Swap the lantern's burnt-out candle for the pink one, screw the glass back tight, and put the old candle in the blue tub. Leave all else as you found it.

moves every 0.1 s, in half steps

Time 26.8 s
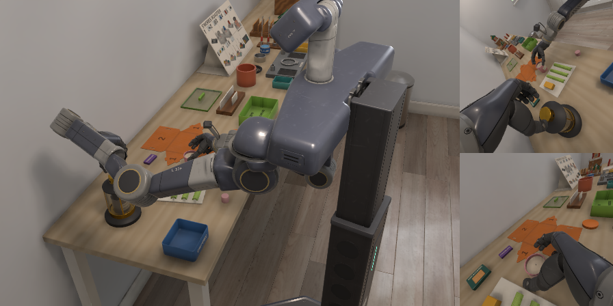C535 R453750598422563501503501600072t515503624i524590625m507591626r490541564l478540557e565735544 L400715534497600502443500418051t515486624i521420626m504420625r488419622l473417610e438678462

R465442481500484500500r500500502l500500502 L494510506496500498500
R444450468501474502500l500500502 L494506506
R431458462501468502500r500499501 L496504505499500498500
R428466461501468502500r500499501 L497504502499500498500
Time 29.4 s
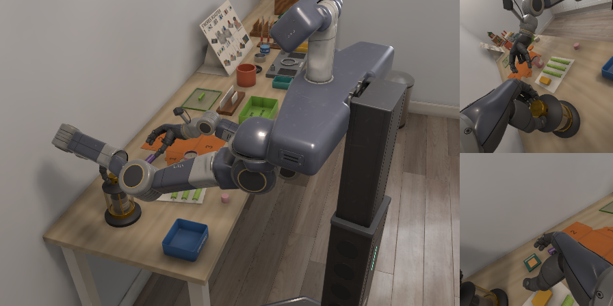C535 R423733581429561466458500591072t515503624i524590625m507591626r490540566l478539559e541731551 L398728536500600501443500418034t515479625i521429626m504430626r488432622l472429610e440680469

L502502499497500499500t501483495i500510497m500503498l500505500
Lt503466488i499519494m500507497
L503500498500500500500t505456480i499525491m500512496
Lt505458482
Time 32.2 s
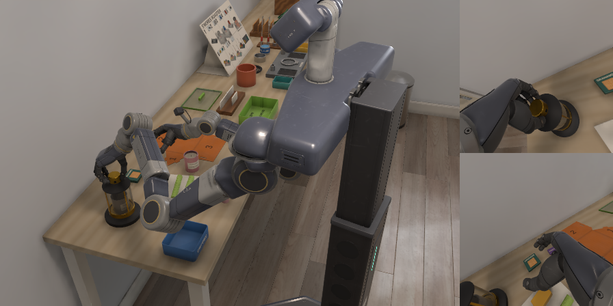C535 R423733581429561466458500591072t515503624i524590625m507591626r490540566l478539559e541731551 L398728536500600501600500503035t513478624i523428626m503429626r488437622l472435610e450703466

L502498499498390501500t503485497i498509498m501503499
L503498498498394501500t503477494i498512497m501505498
L503498498498400501500t503475493i499513497m501506498
L502498496498414501500t501489498i499507499m500503500
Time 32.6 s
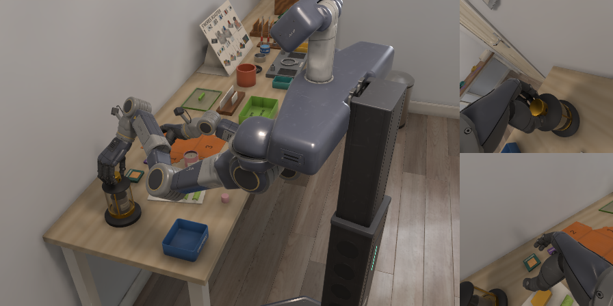C535 R423733581429561466458501591072t515503624i524590625m507591626r490540566l478539559e541731551 L398728536500600500568500574032t514476624i522428626m504429625r488435622l472433610e452693487

L502498496500428500500t500502500i500501500m499500500
L502498496500468500500t500503500i500499500m500498500r500499500l500499500
L502498496500522500500t500504500i500497500m500497500r500497500l500497500e491514477
L502498496500562500500t500504500i500497500m500496500r500495500l500495500
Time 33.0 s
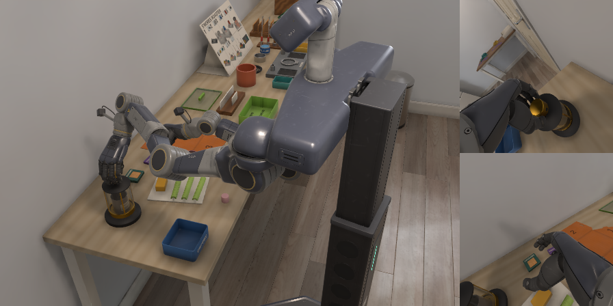C535 R423733581429561466458501591072t515503624i524590625m507591626r490540566l478539559e541731551 L398728536500600500545500589037t514478624i522426626m503428626r488435622l472433610e453688494

L502500496500586500500t500505500i500495500m500495500r500489500l500489500
L501500497500600500500i499497499r500490500l500489500
L502500499500606500500l500493499e489546399
L504500500500608500500t501501500m501500500
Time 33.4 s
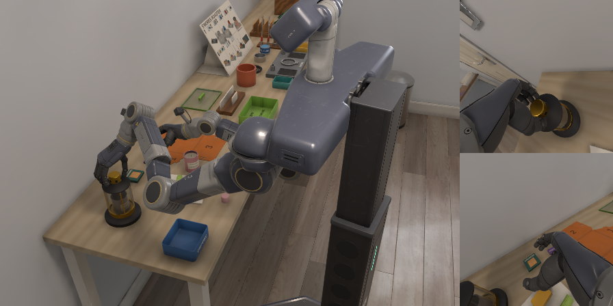C535 R423733581429561466458501591072t515503624i524590625m507591626r490540566l478539559e541731551 L398728536500600500595500533046t514484624i521422625m503422626r488423622l472420610e450700474

L504500500501610497500
L502498499501610497500i500501500e502518417
L502496499502610499500
L502498499503608501500
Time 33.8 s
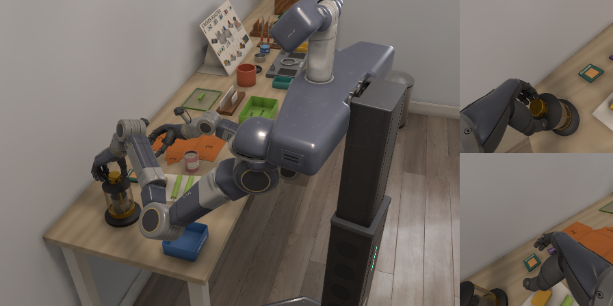C535 R423733581429561466458500591072t515503624i524590625m507591626r490540566l478539559e541731551 L398728536501600499588499452046t515484624i521423625m504422626r488422622l472420609e451705456

L500498500503604501500
L500498500502600499500
L500496500502600499500e470458501
L500496500502600499500
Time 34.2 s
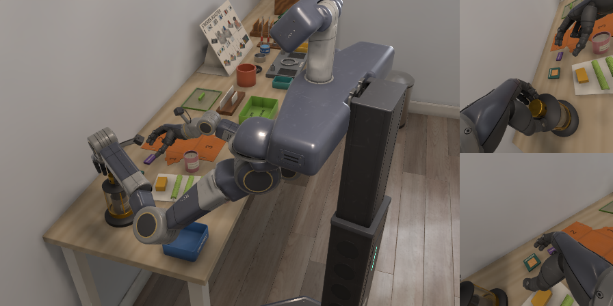C535 R423733581429562466458500591072t515503624i524590625m507591626r490540566l478539559e541731551 L398729535500600499529499404046t515484624i521423625m504422626r488422622l472420609e448700451

L499498498500598500500
L501498502500596500500t500498500i500501500m500502499r500502500l500503500
L503496501502584499500t500495500i500504500m500506499r500505500l500506500
L504496502502570499500i500504500m500505500r500505500l500507500
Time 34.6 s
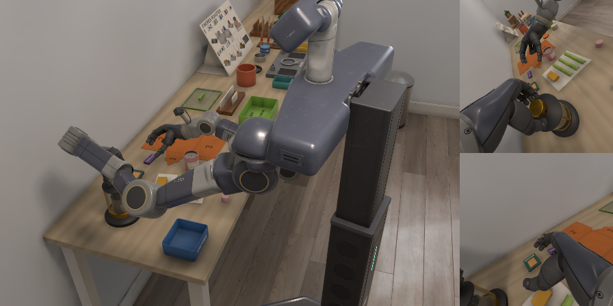C535 R423733581429562466458500591072t515503624i524590625m507591626r490540566l478539559e541731551 L398728535500600499461500408042t515482624i521425625m504425625r488424622l472423609e442687464

L504496500501546502500t500496500i500504500m500504500r500505500l501506500
Lt500496500i500504500m500504500r500505500
L503498498500504500500t500501500i500504500m500504500l500502500
Lt500498500i500501500m499500500r500504500l500503500
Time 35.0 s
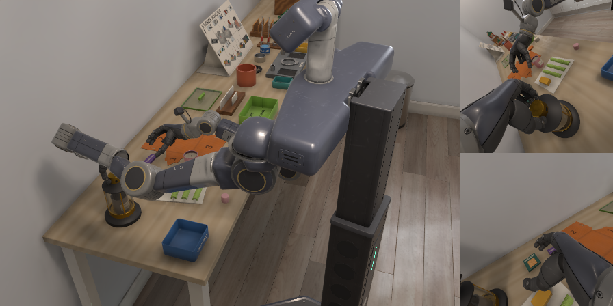C535 R423733581429561466458500591072t515503624i524590625m507591626r490540566l478539559e541731551 L398728536500600500443500418036t515480625i521429625m504430625r488431622l473429609e441681471

Lt501480495i500509498m500504498
Lt503464487i499517495m500508497
Lt504459483i499521493m501510496
L504498500500492500500t504460483i499522493m501511496
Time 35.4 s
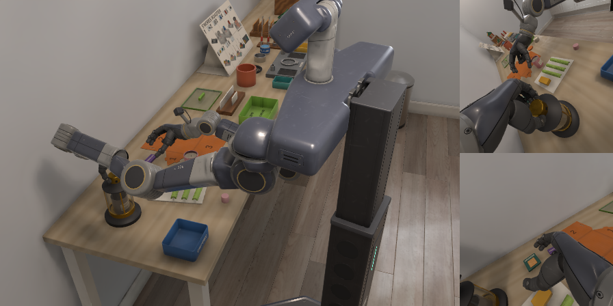C535 R423733581429562466458500591072t515503624i524590625m507591626r490540566l478539559e541731551 L398728535501600500443500418031t516476624i521429625m504430625r488433622l473431609e441681471

L504498500498468501500m501512496e501526458
L503498501498442501500i499523493
L504498500499420503500
L504498500501406502500
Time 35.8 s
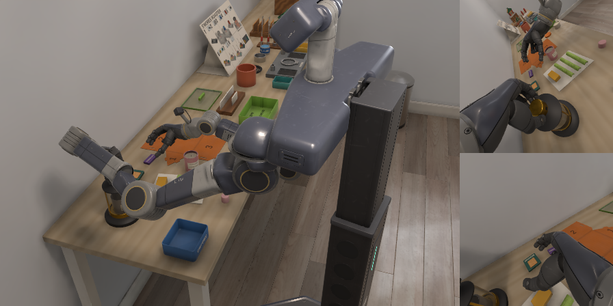C535 R423733581429561466458500591072t515503624i524590625m507591626r490540566l478539559e541731551 L398728535500600499479499402031t515475624i521429625m504430625r488433622l473431609e443691458

L504498502500400500500e539572463
L504498502500396500500e543570493
L503498501500394500500
L503498501500394500500t504463484i499522493m500511496
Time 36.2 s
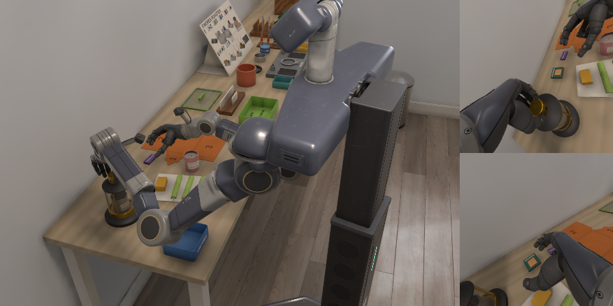C535 R423733581429561466458500591072t515503624i524590625m507591626r490540566l478539559e541731551 L398728535500600500553500415031t515475624i521429625m504430625r488433622l473431609e451705452

L503498501497394499500t503471489i500517495m500508497
L501498502497392499500t502479494i500513497m500506499
L500498500498390501500t501485497i500510498m501505499
L502498499498388501500t501488497i499509498
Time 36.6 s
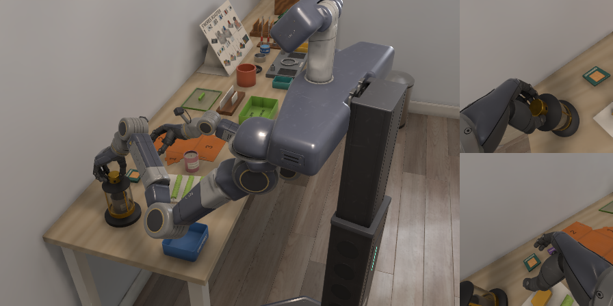C535 R423733581429561466458500591072t515503624i524590625m507591626r490540566l478539559e541731551 L398728536500600500598500480032t515476624i522428625m504429625r488433622l473431609e453707463

L502498499497388499500t501488497e494462592
L502498499498390501500t501486497i499510498
L501498497498394501500t502479494i499513497m500507498
L502498496500400500500t502473491i499516496m500508497
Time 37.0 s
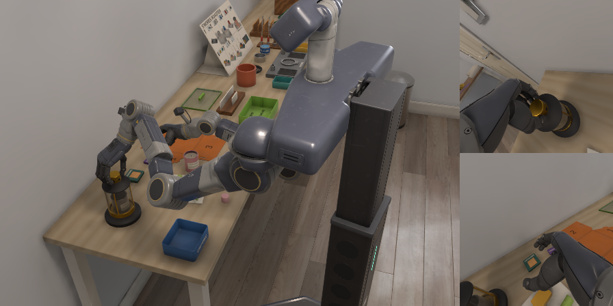C535 R423733581429561466458500591072t515503624i524590625m507591626r490540566l478539559e541731551 L398728536500600500581500558033t515477624i521429625m504430625r488433622l473431609e453698483

L503498498500412500500t501486497i500508499m500504499
L502498496500426500500t500501500i500499500m500499500
L504498495500464500500t500502500i500498500m500498500r500498500l500498500
L503498498500516500500t500503500i500497500m500497500r500497500l500497500
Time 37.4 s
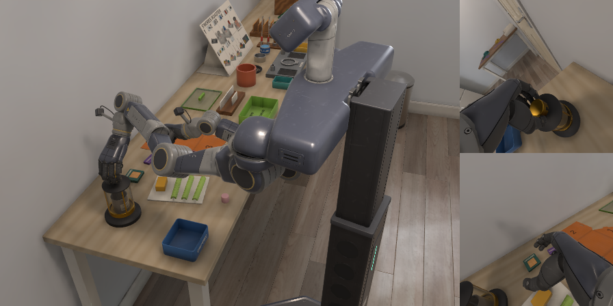C535 R423733581429561466458501591072t515503624i524590625m507591626r490540566l478539559e541731551 L398728536500600500542500591036t516478624i522427625m504428625r488433622l473431609e455686497

L502500496500560500500t500504500i500497500m500496500r500495500l500495500e487552443
L502500496500586500500t500505500i500496500m500496500r500491500l500491500
L502500496500598500500i500498500m500497500r500492500l500492500
L502498499502604499500t499502500
